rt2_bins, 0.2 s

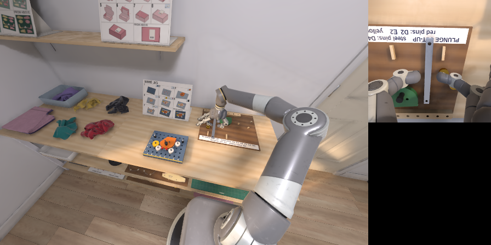R 667 83 75, 0 1 -100, 4 100 1, 31, tips 0 -30 157, 30 124 157, 0 24 160, -30 124 157. Base. Camera 19 174 758, 67 15 -72, 21 -98 0

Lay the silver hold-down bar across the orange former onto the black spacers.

0 129 128 125 128 128 128 213 128 129 128 128 128 128 128 126 127 128 128 128 128 128 128
